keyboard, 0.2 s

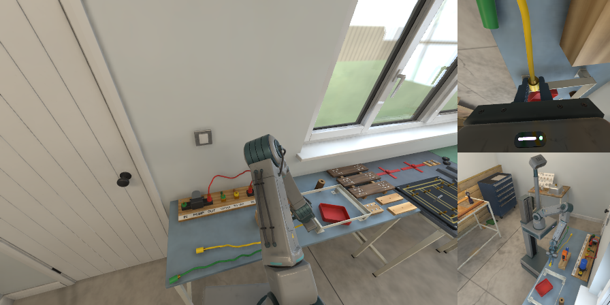R 400 768 439, 45 87 21, -29 -8 95, 21. Base. Camera 844, 0 59 81, 100 0 0

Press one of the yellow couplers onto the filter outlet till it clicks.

> d2 r41 s5 i1 e3 j5 x21
